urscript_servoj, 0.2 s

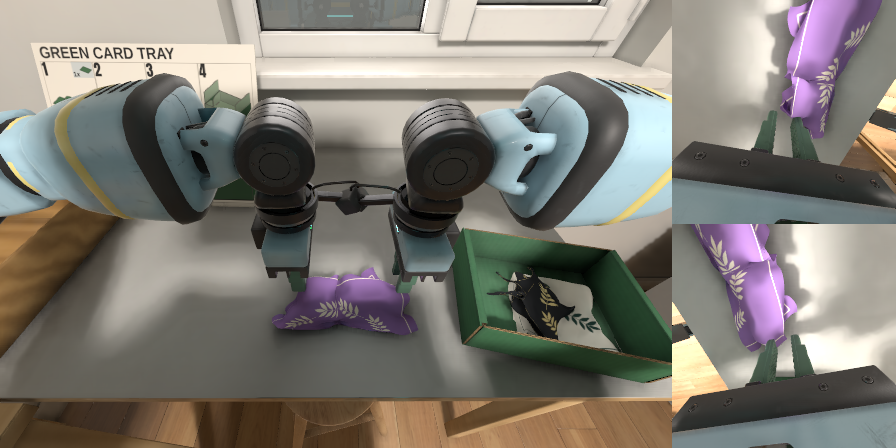R joints 136 31 -92 115 99 -89 -7, 451 -98 822, -1 0 -100, 100 1 -1, 21. L joints 133 24 -90 109 99 -91 -5, 454 55 820, -4 0 -100, -100 0 4, 21. Torso joints 248. Base. Head 0 46. Camera 242 0 1149, 70 0 -72, 0 -100 0
servoj([2.3670, 0.5448, -1.6090, 2.0022, 1.7224, -1.5603, -0.1227]) # right
rq_move(207) # right
servoj([2.3286, 0.4124, -1.5737, 1.8968, 1.7249, -1.5830, -0.0812]) # left
rq_move(207) # left
set_torso([0.248])
set_base([0.000, 0.000, 0.0000])
set_head([-0.0010, 0.7986])

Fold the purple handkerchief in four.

servoj([2.3646, 0.5569, -1.5892, 1.9915, 1.7283, -1.5446, -0.1427]) # right
rq_move(214) # right
servoj([2.3196, 0.4079, -1.5793, 1.8976, 1.7144, -1.5767, -0.0767]) # left
rq_move(200) # left
set_base([0.000, 0.000, -0.0001])
